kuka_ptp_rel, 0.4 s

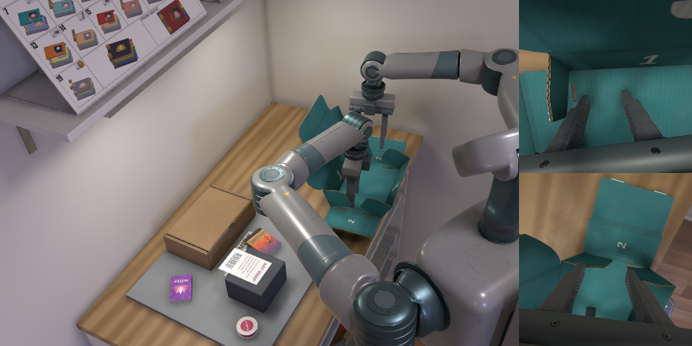R joints 101 37 -106 78 106 -83 89, 689 -272 88, -6 7 -100, -77 -63 0, 65. L joints 86 -1 -92 79 85 -88 119, 591 -125 15, 2 1 -100, 63 -78 0, 52. Torso joints 628. Base. Camera -318 650 1161, 67 -35 -66, -53 -84 -9

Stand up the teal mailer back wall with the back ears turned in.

R: PTP_REL {A1 -0.38, A2 -0.02, A3 0.37, A4 -0.33, A5 -0.21, A6 0.17, A7 -0.13}
R: GRIP(53.1)
L: PTP_REL {A1 0.12, A2 0.01, A3 0.14, A4 -0.04, A5 0.19, A6 -0.15, A7 -0.08}
L: GRIP(52.2)
SET_base({forward -0.1, left -0.1, turn_left -0.05})
